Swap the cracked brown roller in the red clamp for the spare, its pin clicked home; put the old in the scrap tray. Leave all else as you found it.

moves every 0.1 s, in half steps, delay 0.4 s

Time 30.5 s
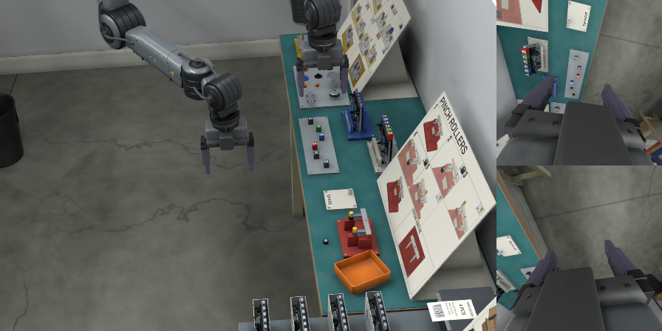C537 R472784624500600500400500497094e409717689 L531757662500600500400500497094e513713750

hold
B501499503
B505497509
B510495518
B514492527
B519489536
B523487545
B527486552
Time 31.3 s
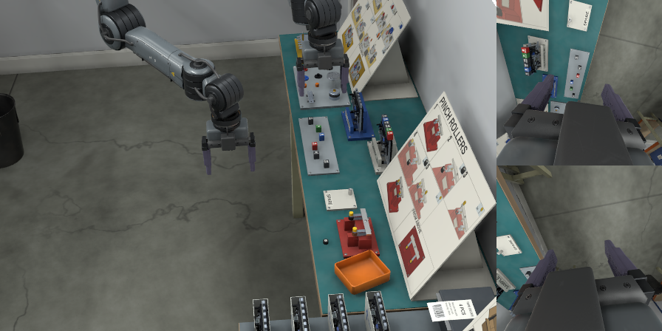C537 R473784624500600500400500495094e409717687 L531757663500600500400500495094e512713750

B531484558
B535482564
B537481570
B539480574
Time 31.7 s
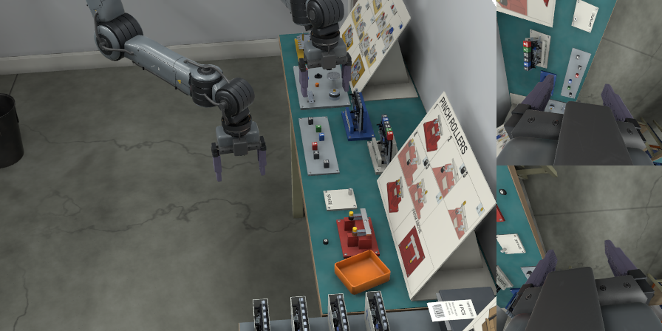C537 R478784619500600500401500485094e409717675 L532757663500600500401500485094e504713748

B540479576
B542479578
B542479579
B542479580
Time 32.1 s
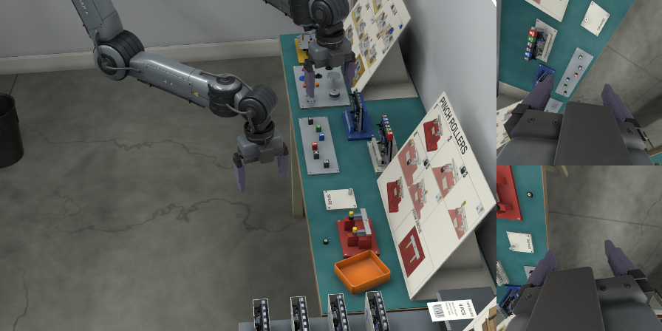C537 R491784610500600500406500466094e412717652 L535757664500600500406500466094e491713742

B542479579
B541480576
B539481572
B536481568
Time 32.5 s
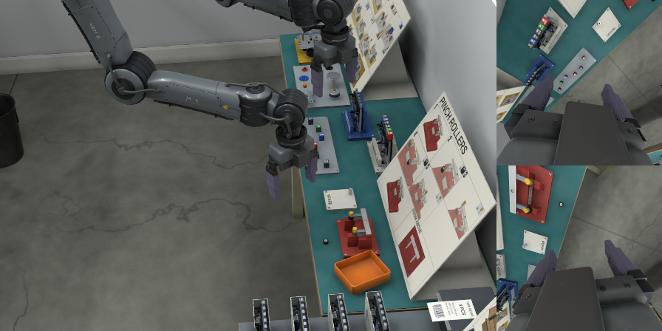C537 R511784603500600500419500442094e422717625 L539756667500600500419500442094e477713731

B533482564
B530484558
B526486550
B522488542
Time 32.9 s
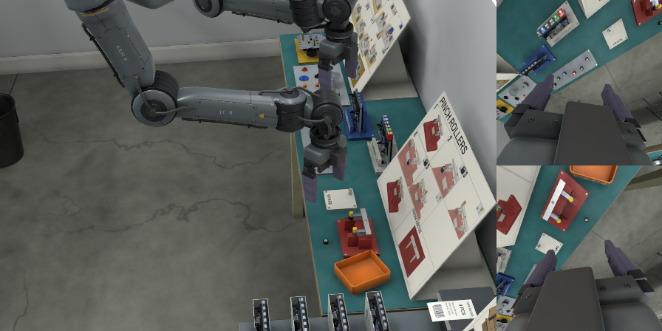C537 R529784601500600500434500425094e437717602 L542756671500600500434500424094e466713718

B518490535
B514493527
B509495517
B504497508
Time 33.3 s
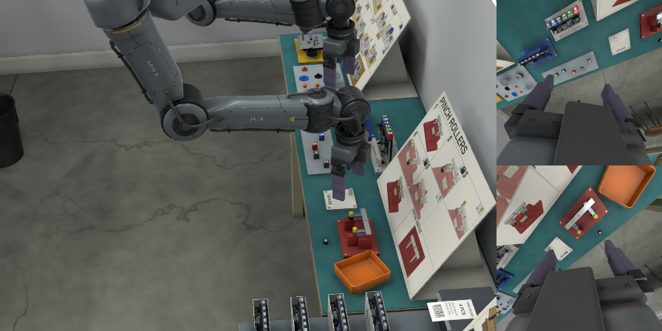C537 R541784603500600500447500415094e453717587 L543756673500600500447500415094e460713707

hold
hold
hold
hold
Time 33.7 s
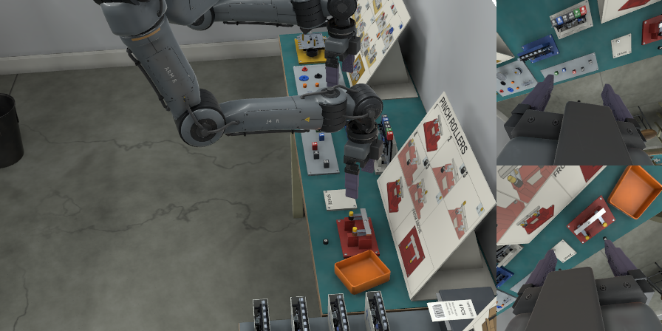C537 R548784605500600500455500411094e461717581 L543756675500600500455500411094e458713701

hold
Le497500491
Le491500480
Le490502472
R494500494500498500460 L499504492500498500460
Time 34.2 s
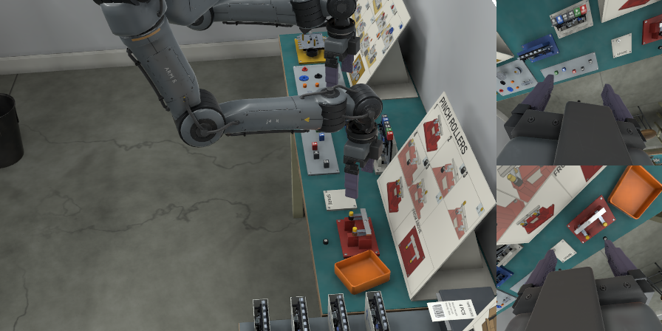C537 R547784605500600500455500411094e461717581 L543757675500600500455500411094e458713701

R482500479500494500460 L500510475500496500460e503502495
R466504461500490500460 L501520451500492500460e514504504
R449506441500486500500 L500532424500488500500e531510517
R437504431500482500460 L500538413500486500460e546514525
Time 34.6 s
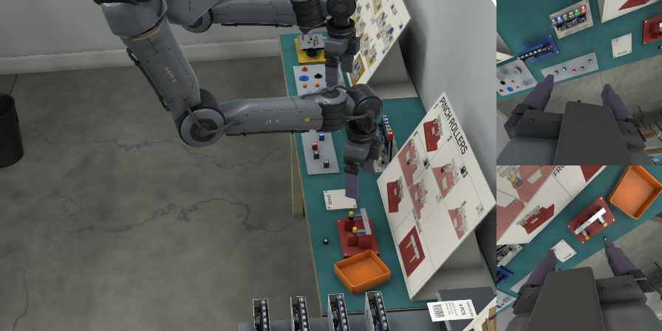C537 R547784605500600500455500411094e461717581 L543757675500600500455500411094e456713697

R435504427500480500460 L501538409498486501460
R435506427500482500469 L500538407498484501500
R435506427500482500500 L500538407499484498500
R435504427499480503500 L500538407500484500500
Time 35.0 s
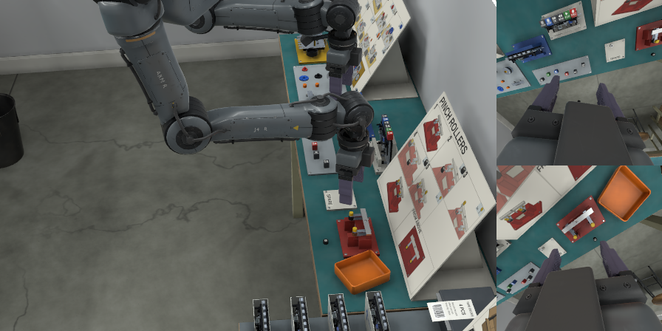C537 R540785596500600500461500408070e452720577 L543761664500600501460500408065e460714699

R435504427499480503500 L500538407498486501500
R437506424500482500500 L502538404498486501500
R435506425500482500500 L500540405498484501500
R435504427500482500500 L500538407497484499500
